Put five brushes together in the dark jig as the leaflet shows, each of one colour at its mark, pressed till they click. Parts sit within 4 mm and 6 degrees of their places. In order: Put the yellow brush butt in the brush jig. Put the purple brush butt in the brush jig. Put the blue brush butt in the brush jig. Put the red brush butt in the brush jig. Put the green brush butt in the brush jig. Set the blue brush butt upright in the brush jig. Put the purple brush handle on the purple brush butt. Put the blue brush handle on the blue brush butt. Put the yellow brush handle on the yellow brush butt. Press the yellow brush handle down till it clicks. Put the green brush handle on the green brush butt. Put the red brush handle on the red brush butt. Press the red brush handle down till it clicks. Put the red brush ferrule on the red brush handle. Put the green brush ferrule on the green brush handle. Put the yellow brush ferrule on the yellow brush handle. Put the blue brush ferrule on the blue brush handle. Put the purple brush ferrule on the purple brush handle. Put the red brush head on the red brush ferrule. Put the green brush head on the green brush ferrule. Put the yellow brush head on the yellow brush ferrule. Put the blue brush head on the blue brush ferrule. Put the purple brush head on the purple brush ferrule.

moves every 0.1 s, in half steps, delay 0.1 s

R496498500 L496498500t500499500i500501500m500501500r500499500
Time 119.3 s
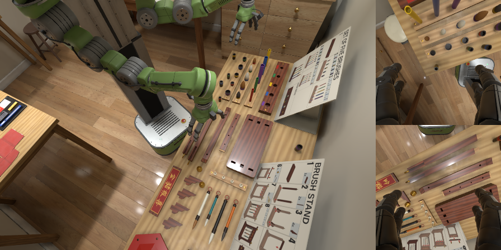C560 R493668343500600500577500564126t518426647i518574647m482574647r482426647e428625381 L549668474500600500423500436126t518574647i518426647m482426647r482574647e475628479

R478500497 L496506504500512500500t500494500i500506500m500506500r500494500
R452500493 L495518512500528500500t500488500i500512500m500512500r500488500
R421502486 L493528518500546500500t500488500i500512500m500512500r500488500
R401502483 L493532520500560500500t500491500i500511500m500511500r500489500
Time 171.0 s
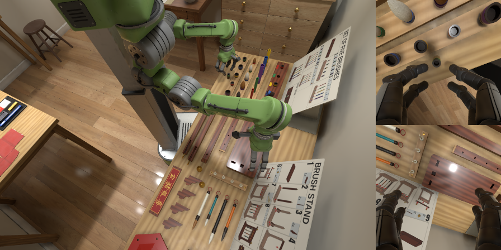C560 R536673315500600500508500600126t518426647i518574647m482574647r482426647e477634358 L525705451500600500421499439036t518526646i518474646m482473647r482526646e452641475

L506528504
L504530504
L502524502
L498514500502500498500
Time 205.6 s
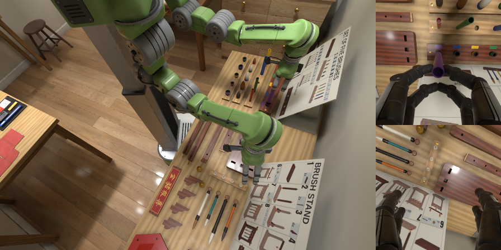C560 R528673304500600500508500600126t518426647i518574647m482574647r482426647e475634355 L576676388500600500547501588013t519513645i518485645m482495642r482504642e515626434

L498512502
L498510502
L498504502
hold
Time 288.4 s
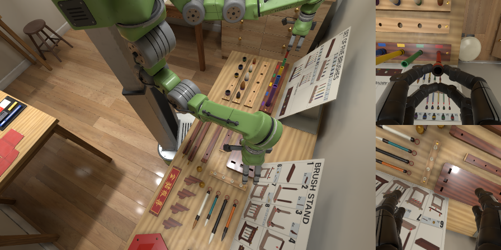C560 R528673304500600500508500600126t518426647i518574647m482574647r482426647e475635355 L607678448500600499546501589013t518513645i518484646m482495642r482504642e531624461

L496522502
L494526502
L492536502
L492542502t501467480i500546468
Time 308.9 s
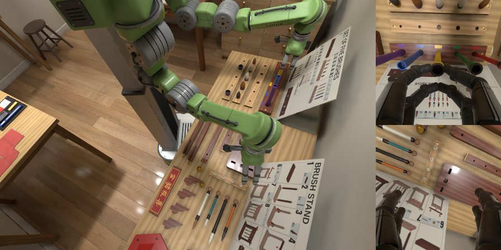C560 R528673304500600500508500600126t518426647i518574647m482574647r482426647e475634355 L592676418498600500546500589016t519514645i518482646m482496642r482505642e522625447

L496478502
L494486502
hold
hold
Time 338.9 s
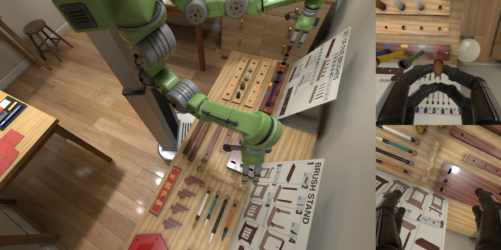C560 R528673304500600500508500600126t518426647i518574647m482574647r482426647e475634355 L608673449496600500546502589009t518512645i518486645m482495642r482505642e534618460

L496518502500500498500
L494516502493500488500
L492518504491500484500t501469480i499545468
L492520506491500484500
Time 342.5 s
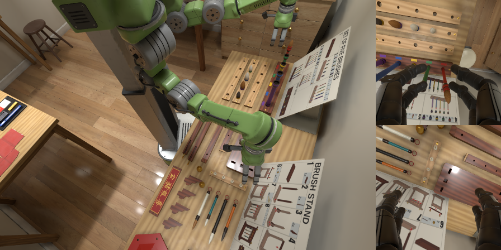C560 R528673304500600500508500600126t518426647i518574647m482574647r482426647e475634355 L583668451502600500534499594041t519529646i518472646m482472646r482528647e508625463

L436582508500490502500
L444588507500492502500
L454594505500494502500
L464596504
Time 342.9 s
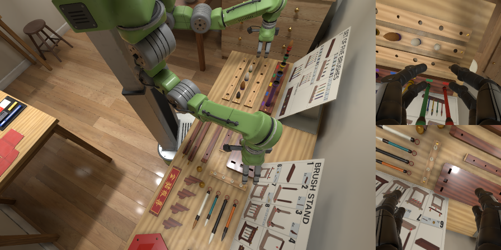C560 R528673304500600500508500600126t518426647i518574647m482574647r482426647e475634355 L571682452501600501527499596041t519529646i518472646m482472646r482528647e495635465

L478596503500498500500
L490590503
L496572500
L498552500
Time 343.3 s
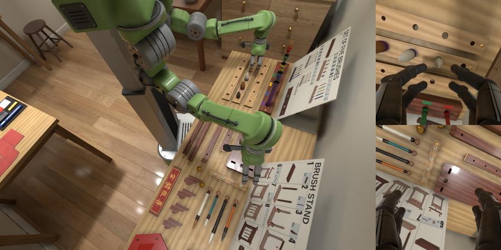C560 R528673304500600500508500600126t518426647i518574647m482574647r482426647e475634355 L565702452500600501525499597041t519529646i518472646m482472646r482528647e489644466

Re500498500 L498528500e498524500
hold
hold
hold
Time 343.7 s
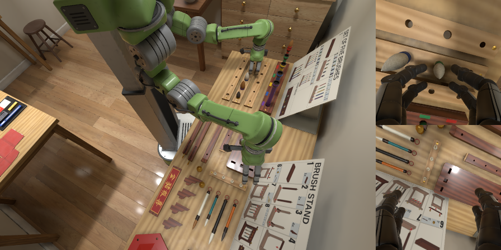C560 R528673304500600500508500600126t518426647i518574647m482574647r482426647e475634355 L565712452500600501525499597041t519529646i518472646m482472646r482528647e489649466

L500500502t500498500i500502500m500502500r500497500
L502500502t500492500i500508500m500508500r500491500
Lt500489500i500512500m500511500r500488500
L500498502498500500500t500489500i500512500m500511500r500488500
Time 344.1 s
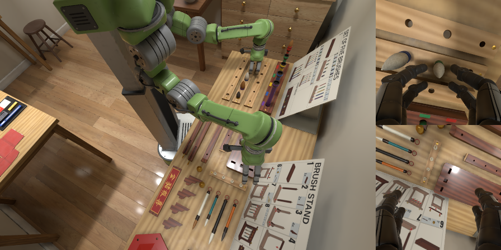C560 R528673304500600500508500600126t518426647i518574647m482574647r482426647e475634355 L565712452500600501525499597037t519526646i518474646m482473646r482526647e489649466

Lt500489500i500511500m500512500r500489500
Lt500496500i500505500m500505500r500494500
Lt500501500i500500499m500505500r500496500
Lt500493497i500512496m500508497r500490496
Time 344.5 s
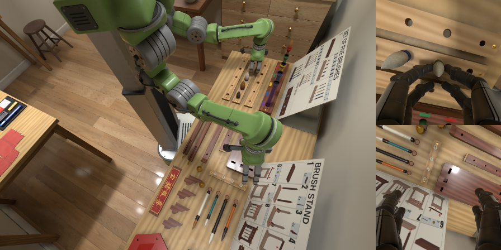C560 R528673304500600500508500600126t518426647i518574647m482574647r482426647e475634355 L565711452500600500525500597016t519516647i518484647m482486647r482513647e490649466

Lt500478490i500530485m500527486r500473485
Lt500467481i500544471m500540471r500460470
Lt500465478i500546466m500538470r500463469
L498496502t500465478i500547466r500463471
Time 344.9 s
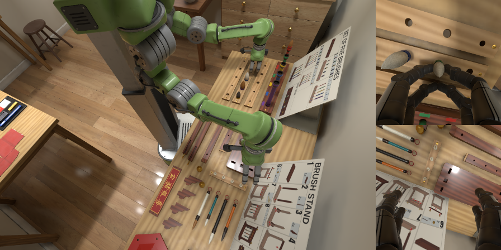C560 R528673304500600500508500600126t518426647i518574647m482574647r482426647e475634355 L565712452500600500525500597012t519514646i518486646m482494643r482504643e490649466

L498484502
L498468500
L500444500
L500424498
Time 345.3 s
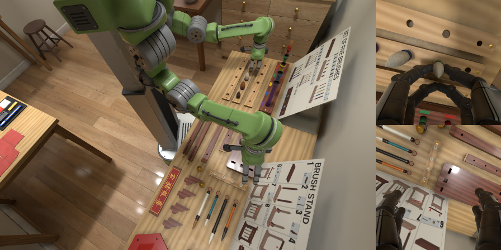C560 R528673304500600500508500600126t518426647i518574647m482574647r482426647e475634355 L565708452500600500525500597012t519513646i518486646m482494643r482503642e489648466

L508410496
L516404491500502500500
L529404484500506500500
L541408478500508500500
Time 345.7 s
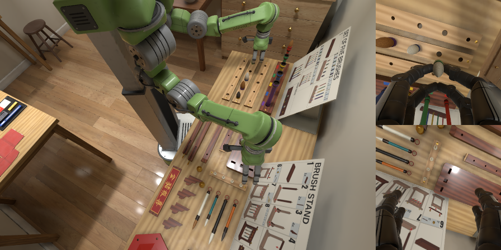C560 R528673304500600500508500600126t518426647i518574647m482574647r482426647e475634355 L567691451501600500525500597012t519513646i518486646m482494643r482503642e492640466

L552418471500510502500
L562426467500512502500
L568438462500516500500
L574448458498518498500
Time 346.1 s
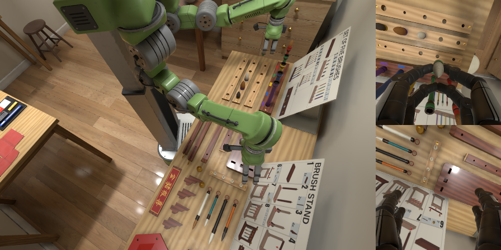C560 R528673304500600500508500600126t518426647i518574647m482574647r482426647e475634355 L578674445500600500532500595012t519513646i518486646m482494643r482503642e505629462

L576460456498518498500
L572470458500516498500
L560480465500512498500
L545488476
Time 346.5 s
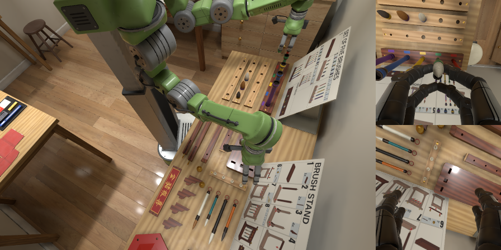C560 R528673304500600500508500600126t518426647i518574647m482574647r482426647e475634355 L593666437499600500543500590012t519513646i518486646m482494643r482503642e521619456

L521494489498504496500
L506498498
hold
hold
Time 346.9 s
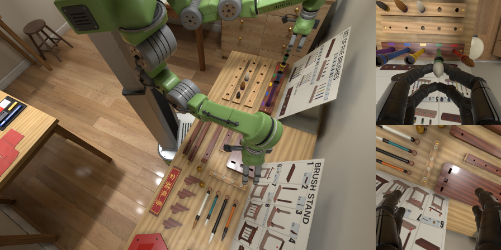C560 R528673304500600500508500600126t518426647i518574647m482574647r482426647e475634355 L600664433499600500547500588012t519513646i518486646m482494643r482503642e526616454

L498516504498498498500
L500530504498500496500
L498532504498500496500
L498520504500500498500
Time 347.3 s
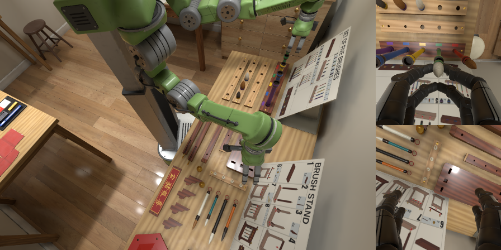C560 R528673304500600500508500600126t518426647i518574647m482574647r482426647e475634355 L600667433501600499546501589012t519513646i518486646m482494643r482503642e526619454

L498516502502500502500
L498518500502500506500
L498520500504500508500
L498520502504500508500
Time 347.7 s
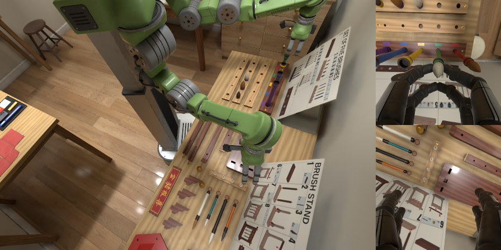C560 R528673304500600500508500600126t518426647i518574647m482574647r482426647e475634355 L600671433500600500547500588011t519513645i518486646m482494643r482503642e526620454

L496520504500500500500
L494520504493500490500
L492520506491500484500t500468480
L492520506491500484500
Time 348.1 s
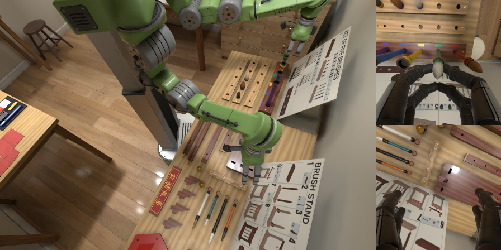C560 R528673304500600500508500600126t518426647i518574647m482574647r482426647e475634355 L600672433501600500547500588011t519513645i518485646m482494643r482503642e526621454

L492526504496500496500
L496532502502500506500
L498538502505500510500
hold
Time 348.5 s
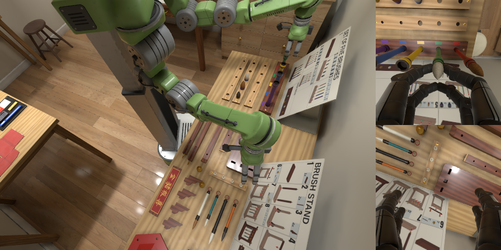C560 R527673304500600500508500600126t518426647i518574647m482574647r482426647e475634355 L600672433505600497547500588011t519512645i518485646m482494643r482503642e524624455

L496520502
L496504502500500502500
L498502502
hold
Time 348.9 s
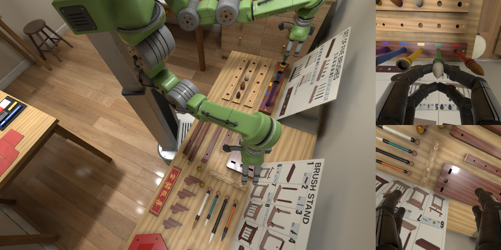C560 R528673304500600500508500600126t518426647i518574647m482574647r482426647e475634355 L600672433502600499547500588011t519513645i518486646m482494643r482503642e525622454

hold
hold
L496504502
hold
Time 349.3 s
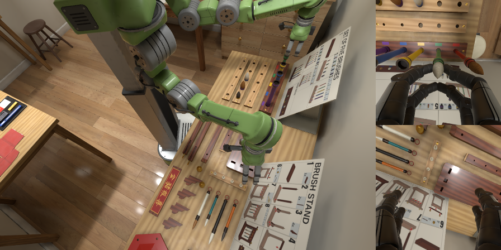C560 R528673304500600500508500600126t518426647i518574647m482574647r482426647e475634355 L600672433502600499547500588011t519513645i518486646m482494643r482503642e525622454

Lt500474486i500538477m500530480r500471480
Lt500491497i500515495m500511495r500489495
L496502502t500501500i500500501m500500501r500500501
Lt500501500i500499500m500499500r500501500
Lt500501499i500499499m500499499r500501499
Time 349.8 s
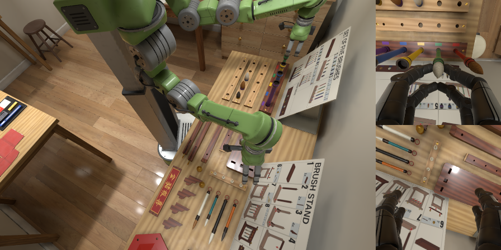C560 R528673304500600500508500600126t518426647i518574647m482574647r482426647e475634355 L600672433502600498547500588014t519514646i518485646m482493644r482504644e525622454

Lt500501499i500498499m500499499r500501499
Lt500506500i500495500m500493500r500507500
L498498502502500502500t500514501i500488500m500484502r500518502
L498494502504500504500t500514501i500488500m500482502r500520503
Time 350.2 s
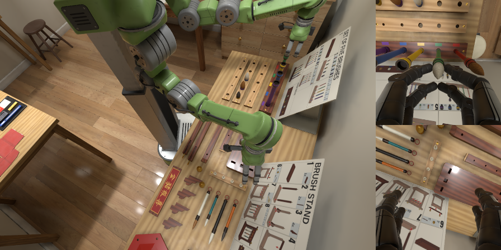C560 R528673304500600500508500600126t518426647i518574647m482574647r482426647e475634355 L600672433502600498547500588019t519517645i518482646m482490644r482507643e525622454

L498472500t500508501m500485502r500517503
L498446500i500496500
L498430502
L494432502m500498501r500502500e508462498
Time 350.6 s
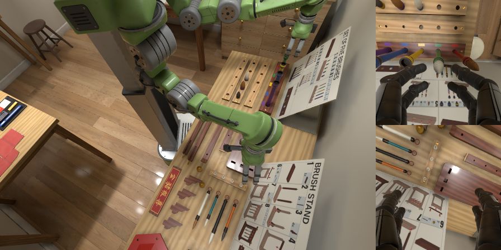C560 R528673304500600500508500600126t518426647i518574647m482574647r482426647e475634355 L600667433500600500547499588043t519530646i518471646m482473646r482527646e526618454

L482452497500498502500e498482496
L465476488r500501500
L441498475500494500500
L420510466500492500500
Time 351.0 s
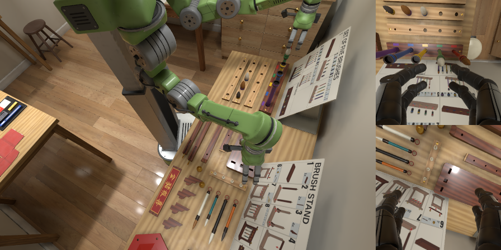C560 R528673304500600500508500600126t518426647i518574647m482574647r482426647e475634355 L598657432500600500546500589043t519529647i518471646m482471647r482529647e524613453

L408520461500490502500
L404526459500490502500
L404534459500488502500e434540498
Re502504498 L408538461500488502500e440554499
